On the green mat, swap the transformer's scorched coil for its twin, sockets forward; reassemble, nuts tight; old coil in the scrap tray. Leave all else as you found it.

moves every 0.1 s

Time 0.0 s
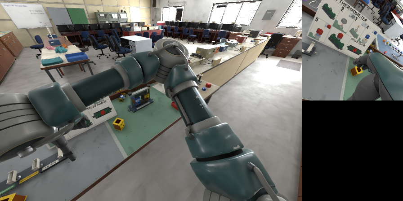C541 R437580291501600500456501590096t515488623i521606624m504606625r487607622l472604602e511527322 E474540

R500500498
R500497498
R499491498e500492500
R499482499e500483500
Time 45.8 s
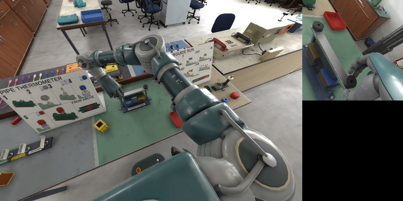C558 R449623337500600500573500431035t515521624i524572625m506572625r490540566l478539559e502553327 E476557

R501500499500559500500
R501500499500560501500
R500500498500560501500
R501499498500560501500
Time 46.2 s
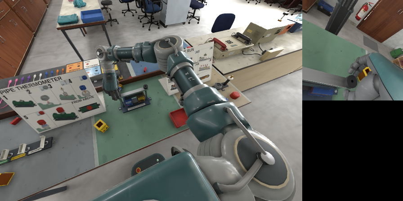C558 R450623337500600500498500400035t515521624i524572625m506572625r490540566l478539559e519555333 E476557

R500499498500560500500
R500499499501560501500
R499500498501559501500
R499499498501556501500
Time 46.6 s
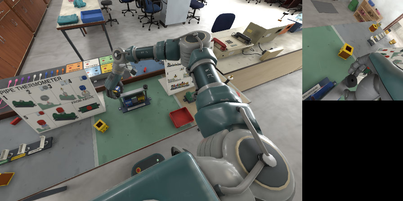C558 R449624337501600500425501434035t515522624i524572625m506572625r490540566l478539559e540552334 E476557

R499498497500539501500
R499498497500518502500
hold
hold
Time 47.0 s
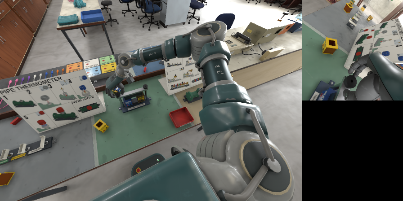C558 R449623337499600499407499464035t515522624i524572625m506572625r490540566l478539559e546546334 E476557

R500500498501499500500
hold
hold
Rt500505500i499497500m500496500
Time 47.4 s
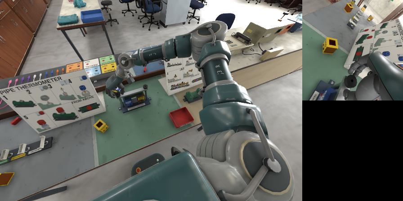C558 R449623337499600500407499464035t515522624i524572625m506572625r490540566l478539559e546546334 E476557

Ri499496500m500495500
Rt500505500m500495500
Rt500505500i500497500m500495500
Rt500504500i500497500m500495500
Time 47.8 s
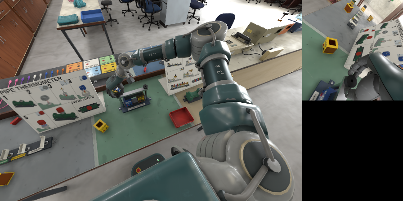C558 R449623337499600500407499464025t515527625i523568625m506567626r490540566l478539559e546546334 E476557

Rt500499500i500497501m500500499
Ri500496500m500501499
Rt500504499i500500499m500497499
Rt501511498i500498499m500493499r500500499l501500499
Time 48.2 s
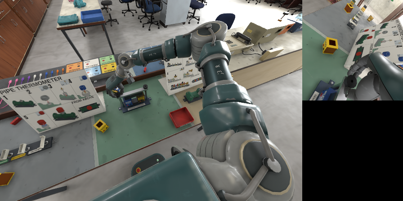C558 R449623337499600500407499464024t515527624i524566625m506566625r490540566l478539559e546546334 E476557

Rt501515496i499496498m500492498r500500497l501500497
R499500499500492499500t501513497i499495499
R499500499500472499500r500500497
R499499499500453499500m499492497r500500497l501501498
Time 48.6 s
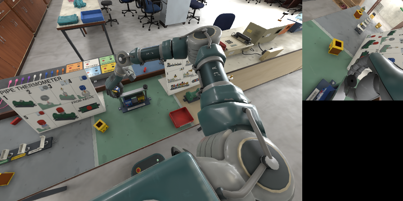C558 R449623337500600500418500443022t516529624i523566625m507566625r490540562l479539556e544549334 E476557

R500499498500444500500t499511497l501501498
R500500498500442500500t499512496i500494498r500500497l500500498
R500500498500442500500t499514496m500492497l500500498
R500499498500442500500t499516495i499493498m500491496r500501497l500500498
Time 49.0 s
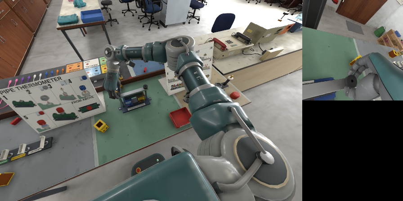C558 R449623337499600500484499401021t516529624i524565625m506565625r490540559l479540553e526556334 E476557

R500499497501442500500t500517495l500501498
R500499497501442499500m500491497r500501498l500501498
R500499497501442499500r500501498
R500499497501442499500
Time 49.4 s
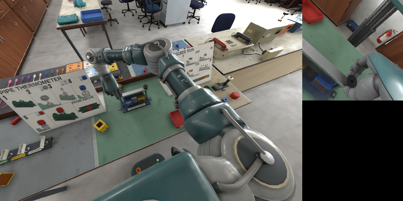C558 R450623337499600499559500419021t516528624i523564624m506564625r490541556l478541551e507556329 E476557

R500499497501442499500e471487489
R500499498501442499500t498518495i500495499r499502499l500501500
R500499498501442499500
R501499498501441500500
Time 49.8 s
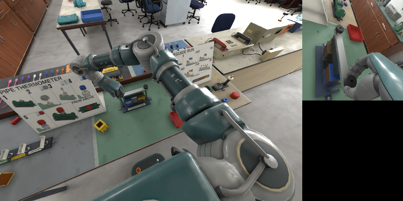C558 R450623337500600499599500486021t517528625i524565625m506564625r490543556l478542551e500550326 E476557

R501499498501441500500
R501499498501442500500
R500499498501442500500
R500499499501442500500
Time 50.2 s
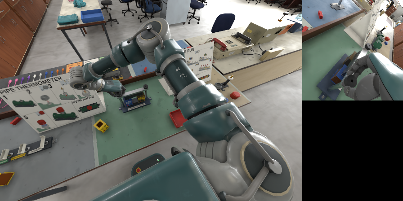C558 R450623337500600499579500561021t515529624i524565625m506566626r489543556l478542551e503543327 E476557

R500500499501442500500
R501500499501442501500e535489510
R501499499500441501500t499516495m499489496e543493511
R500499500500441501500
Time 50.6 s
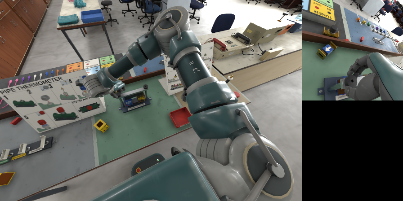C558 R449623337501600499511501599021t514529624i524565625m506566626r489543556l478542551e516538331 E476557

R500499500501442501500
R501499499501442501500
R501499499501442500500t501518495m500490496
R501500499500442500500
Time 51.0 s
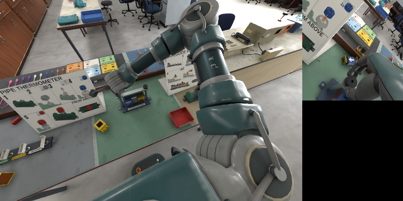C558 R449623337501600500437501578021t514528624i524564625m506565625r489543556l478542551e534534333 E476557

R500500499500445500500e525481495
R500499499500451501500
R500497499500469501500
R500496499500487502500e502491497
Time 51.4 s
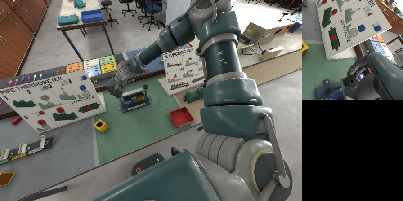C558 R449623337501600500406501533021t515528624i524564625m506565625r489543556l478542551e539526331 E476557

R500493499e507501500
R500492499e507501500
Rt500516495i499497499m500491496e503498499
Rt500518495i499496499m500490496e501498499
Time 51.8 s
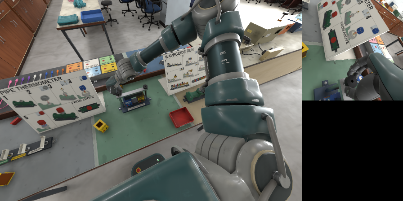C558 R449621337500600500405500532021t514529624i524564625m506565625r489543556l478542551e540526330 E476557

R500499497t500512497i499498500m500492497e501501500
Re501501500
Ri499497499
hold
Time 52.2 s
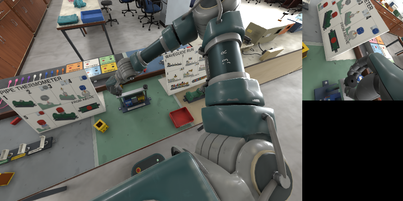C558 R449621337500600500405499532022t514528624i523565625m506566625r489543556l478542551e541526330 E476557

R499496498e502500500
R499489498e507501500
R502485494500505499500e514506501
R506484487499513500500e517508501
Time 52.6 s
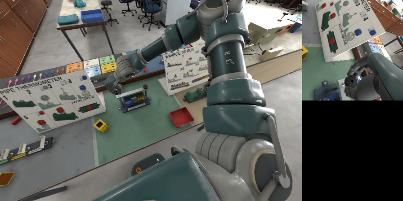C558 R450617336500600500407500536022t514528624i523565625m506566625r489543556l478542551e544526330 E476557

R510490480499523500500
R512499475500533500500t500513496m500491496
R511510471500541500500t501516496i500496499m499490496
R509517471501546500500t501517495i499495499m499489496
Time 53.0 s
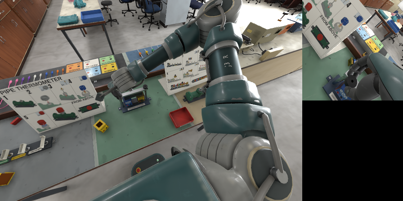C558 R455617327499600499434500575021t515529624i524565625m506565625r489543556l478542551e544532332 E476557

R507524472500549500500e451524507
R505529474500549500500
R503533476500549499500m500489495
R501537479500549499500
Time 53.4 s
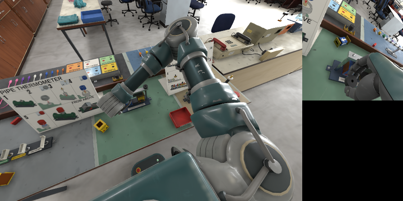C558 R457629318499600500495500600021t515529624i523565625m506565625r489543556l478542551e524544334 E476557

R499541482500549499500
R496546485500549499500
R493547488500545499500
R492547491500537500500
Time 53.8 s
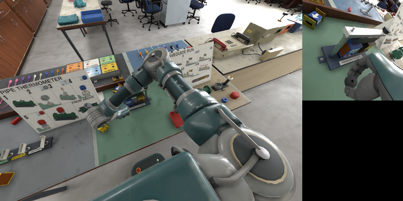C558 R455647312500600500557500583021t515529624i523565625m506565625r489543556l478542551e508565329 E476557

R493541495500526500500
R496534497500515500500
R498525499500506500500
R500518499t500514496i500496499m500490496
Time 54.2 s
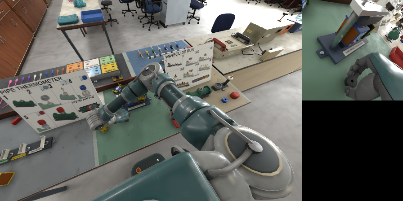C558 R454660312500600500571500570021t515529624i523565625m506565625r489543556l478542551e503577324 E476557

R500511499t500511497i500497499m500491497
R500505499
Rt500513496
Rt501515496m500490496
Rt501516495i499496499m500489496
Rt501514496m500491496
Rt500505499i500499500m500497499
Rt500499500i500501500m500501500
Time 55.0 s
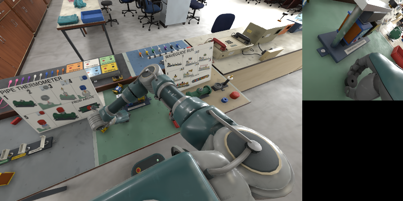C558 R454662312500600500571500570022t515528624i523565625m507566625r489543556l478542551e502578324 E476557

Rt500499500
Rt500498500i500502500m500502500
Rt500498500i500503500m500502500
Rt500494500i500505500m500505500r500499501l500500501
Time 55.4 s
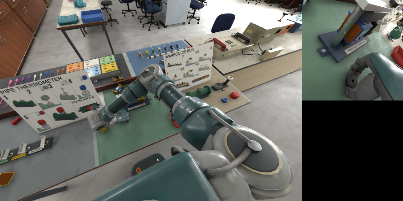C558 R454662312500600500571500570026t514527624i523567625m506568625r489543556l478542551e502578324 E476557

Rt500489500i500508500m500508500r500498504l501498503
Rt501488500r500499503l501497504
Rt501490500r500499506l500499504
Rt501493500l500500502
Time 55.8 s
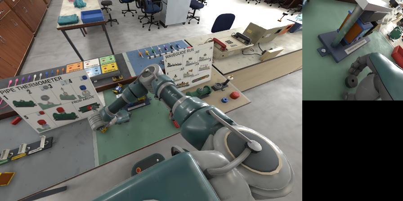C558 R454662312500600500571500570044t515516624i523575625m507575625r490541560l478540555e502578324 E476557

Ri500501500r500500504l500500502
Rt500499500r500500502l501500502
Rt500506500i500499500m500499500r500499503l501499503
R500499499t500514499i500495500m500495499r500499500l501500501
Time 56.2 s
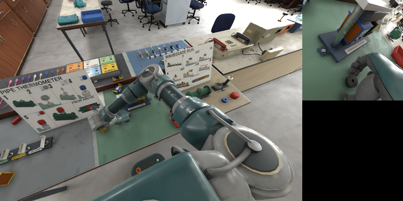C558 R454662312500600500571500570045t515515624i523575625m507575625r490540565l478539558e502578324 E476557

Rt501520497i499492499m500492498r500500497l501500498
R500497499t500500501i500502500m500502500r500500501l500500501
R499489499t499493501m500505501
R500480499500501500500r500500502l500500502
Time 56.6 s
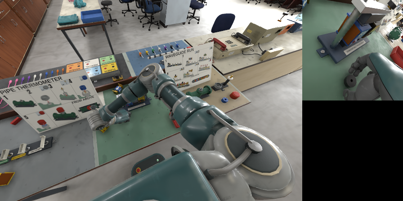C558 R454659312500600500571500570040t515520624i523575625m507575625r490540565l478539559e503577324 E476557

R504476499500508500500t500496500r500500501l501500501
R510477499500517500500e506487506
R517477499500529500500e507480508
R523475501500540500500e510474510
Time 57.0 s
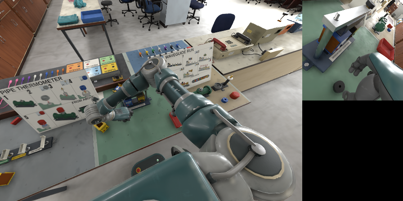C558 R459650312500600500588500547043t515518624i523576625m507576625r490540566l479539559e505571327 E476557

R525474503500547500500e517471512
R525474505500550500500e526480512
R525476507500551500500e531480512
R524477509499552500500e535483511
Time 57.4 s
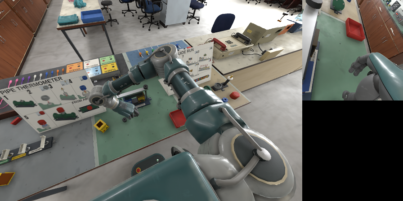C558 R469640314499600500598501480043t515518624i523576625m507576625r490540566l479539560e514562331 E476557

R522477511499551500500e542485510
R520478512499551500500
R520480513500551500500
R518479515500551500500
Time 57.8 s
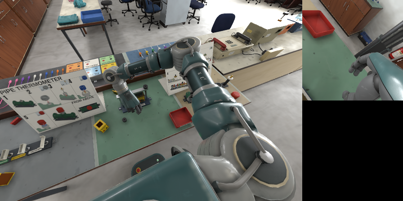C558 R477631320500600500561500421043t515518624i523576625m507576625r490540566l479539560e532557334 E476557

R517480516500550500500
R516481518500550500500
R515482519500551500500
R514482520500551500500
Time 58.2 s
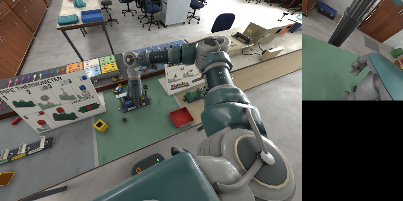C558 R483624328500600500495500400043t515518624i523576625m507576625r490540566l479539560e553555333 E476557

R513483522500550500500
R512484523500550500500
R510485525500551500500
R509487526500551500500
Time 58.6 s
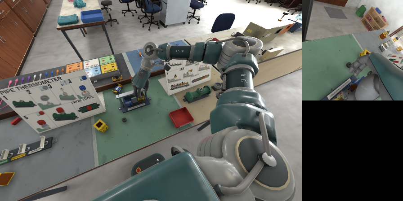C558 R487617338500600500431500427043t515518624i523576625m507576625r490540566l479539560e572553327 E476557

R507489528500549500500
R506492528500548500500
R504497527500542500500
R502503523501535500500
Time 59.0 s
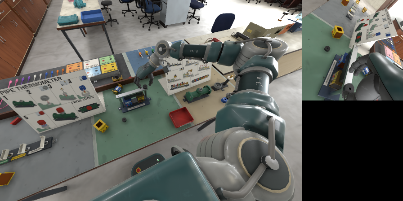C558 R490615350500600499402500481043t515518624i523576625m507576625r490540566l479539560e583551320 E476557

R500512515501524500500
R500518508501513500500
R500520502500505500500
R500516500
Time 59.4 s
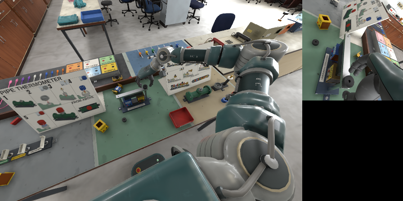C558 R490622353500600499400500499043t515518624i523576625m507576625r490540566l479539560e584552320 E476557

R499509498
hold
hold
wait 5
R497499499t500505500i500496500m500496500
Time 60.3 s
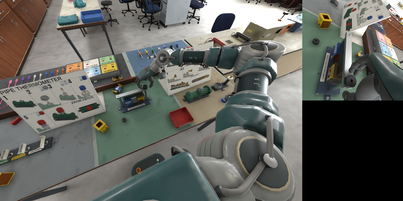C558 R490623353500600500400500499043t515518624i523575625m507576625r490540566l479539560e584553320 E476557

R496499500
Rt500505500m500496500
Rt500504500i500496500m500496500
Rt500504500m500496500
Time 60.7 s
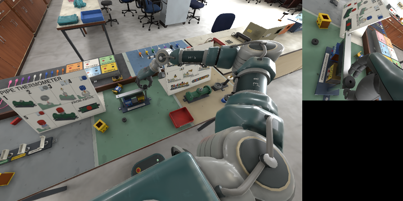C558 R489623354500600500400500499031t515524624i523570625m506570625r490540566l479539560e583553320 E476557

Ri500496500m500496500
Rt500504500i500496500m500496500
R499500498500497500500t500504500m500496500
R499499498500480500500t500499500i500496500m500496500
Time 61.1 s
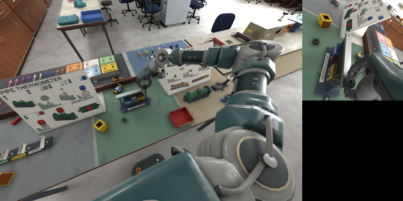C558 R489623354500600500400500495025t515526625i524567625m506566625r490540566l479539560e583553321 E476557

R499499498500461500500t500503499i500499500m500499500
R499500499500449500500t501517495i499494498m499493497r500500498l500500498
R499500499500444500500t502530489i498489496m499488494r500500497
R499499498500442500500t502534486i498485495m499485493l501500497
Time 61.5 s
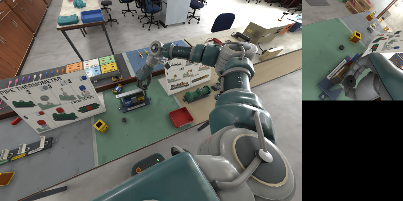C558 R489623354500600500427500432021t517529624i523565625m506565624r490540564l479539558e571557327 E476557

R498499498500442500500t501532487r500500497
R498498498500442500500i498485495r500500497l501501498
R498498498501442500500l500500498e448497514
R498499498501442499500r500500497l500500498
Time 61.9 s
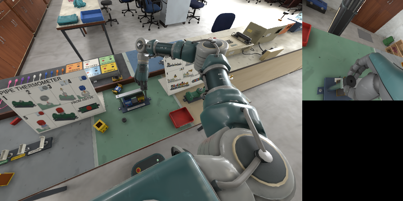C558 R489623353499600500497500400020t517529624i523564625m505564624r490540561l479540555e553558332 E476557

R498498497501442499500
R498498497500442499500t500532487r500501497l500501498e463483504
R498499497500442500500
R498498497501442499500e473469500
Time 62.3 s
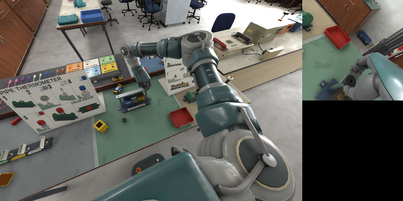C558 R489623353499600499569500428020t518529624i523565625m505564624r490541558l478541553e539552334 E476557

R498498497501442500500t499532487r500501498l500501498
R498498498501441499500
R499499498501441500500e502482498
R499499498501442500500t498531487r499501499
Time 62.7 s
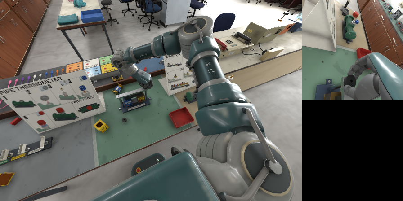C558 R489623353499600499600501500020t517530624i523565625m505565625r490542556l478541551e535543334 E476557

R499498498501442500500
R499499498501442500500
R499499498501442500500e531492497
R499498499501442500500
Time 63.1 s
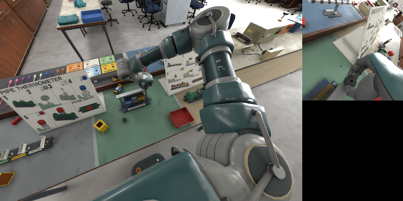C558 R489624353500600499571500571020t515530624i523565625m505566625r489542556l478542551e543538333 E476557

R499499499501441500500t500530487m500483493r500501500
R500499499501441501500e553500488
R500499499501442501500e559509485
R500499500500442501500e561515481
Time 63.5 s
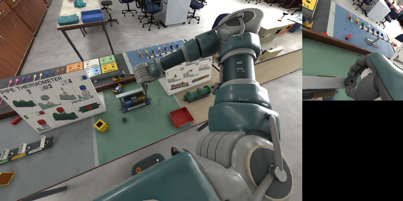C558 R489624353501600499498501600020t513530624i523564625m505565625r490543556l478542551e562538330 E476557

R500499500500442500500e557516478
R500499500501445501500
R500499500501450501500
R500499500501459501500t503532487m500484493
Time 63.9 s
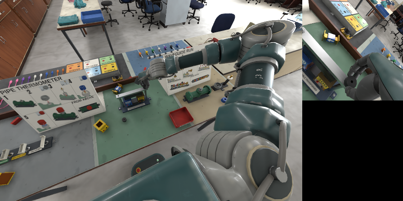C558 R489623353501600499432502574020t513529624i523563624m505565625r490543556l478542551e579541323 E476557

R499499501501476501500
hold
R499499501
hold
R499499501500500501500t502530488i499488496m500486494
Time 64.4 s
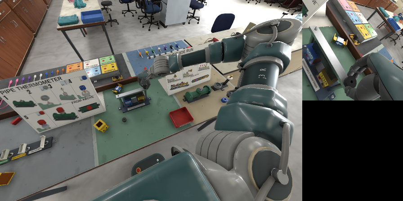C558 R489623354501600500423501564020t514529624i523563624m506565625r490543556l478542551e581540321 E476557

R499499501500501501500t500514496i500495498m500494497
R499499501501503501500t500499500i499500500m499500500
R499500500501509501500i499501500m499501500e504509499
R500500500500516501500t500499500i499502500m500502500
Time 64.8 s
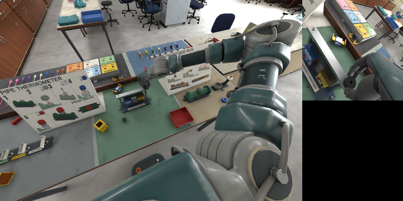C558 R489623354500600500426500568024t514525624i523564624m506565625r490543556l478542551e581541321 E476557

R500500499500530500500i500503500m500503500e496520505
R499499498500546500500t500498499i500504500m500504500
R498499498501557501500t501495500i500507501m500505501r500498503l500499504
R497498498501560501500t501496500i501505501r500498506l500499503
